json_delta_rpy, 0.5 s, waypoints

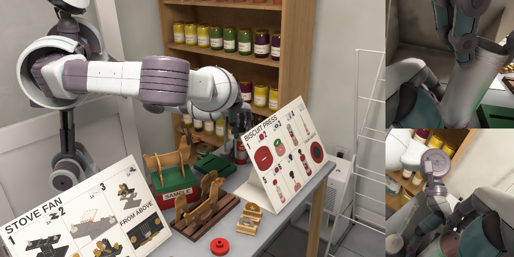R 656 -119 152, 2 1 -100, 71 70 2, 42, tips 21 27 153, 34 89 154, 9 90 154. L 663 -116 18, -53 -52 -67, -70 71 0, 33, tips 22 -21 153, 22 -94 155, 9 -56 79. Base. Camera 333 -1319 840, 9 88 -47, 99 -15 -8

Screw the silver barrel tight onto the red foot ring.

{"right": {"position": {"x": 0.8, "y": -1.8, "z": -1.2}, "grip": 0.23, "thumb": {"thumb_x": 2.9, "thumb_y": 29.0, "thumb_z": -7.8}, "index": {"index_x": -2.4, "index_y": -15.5, "index_z": -3.8}, "middle": {"middle_x": -0.8, "middle_y": -14.6, "middle_z": -4.9}}, "left": {"position": {"x": -0.1, "y": 0.0, "z": -0.1}, "grip": 0.15, "thumb": {"thumb_x": 2.2, "thumb_y": -30.0, "thumb_z": -6.9}, "index": {"index_x": 4.4, "index_y": 30.1, "index_z": -6.9}, "middle": {"middle_x": 0.0, "middle_y": 0.7, "middle_z": 0.6}}, "base": {"forward": 0.0, "left": 0.1, "turn_left": 0.0}}
